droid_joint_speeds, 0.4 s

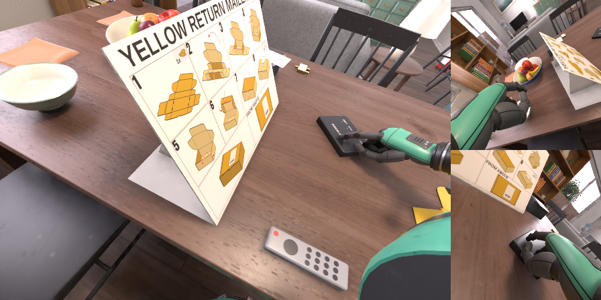R joints -40 32 70 118 102 -56 -46, 339 -535 756, 31 4 -95, 94 16 31, 0, tips 32 78 95, 28 114 120, 6 40 64, -10 38 59, -22 37 55. L joints 102 48 -30 124 90 -101 32, 442 127 1060, 11 -8 -99, -78 61 -14, 0, tips 33 -78 95, 29 -110 122, 5 -40 64, -10 -38 58, -22 -38 54. Torso joints 98. Base. Head -26 33. Camera 223 -38 1114, 53 -37 -77, -41 -90 15

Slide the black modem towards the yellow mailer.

[-0.08, -0.27, 0.13, 0.19, 0.22, -0.35, -0.34, 1.00, 0.000, 0.000, 0.000, -0.002, -0.009, -0.001, 0.000, 0.000, 0.000, 0.000, 0.000, 0.000, 0.000, 0.000, 0.000, 0.00, 0.00, 0.00, 0.00, 0.00, 0.00, 0.00, 1.00, 0.000, 0.000, 0.000, 0.000, 0.000, 0.000, 0.000, 0.000, 0.000, 0.000, 0.000, 0.000, 0.000, 0.000, 0.000, 0.000, 0.000, 0.000, 0.000, 0.00, 0.00]
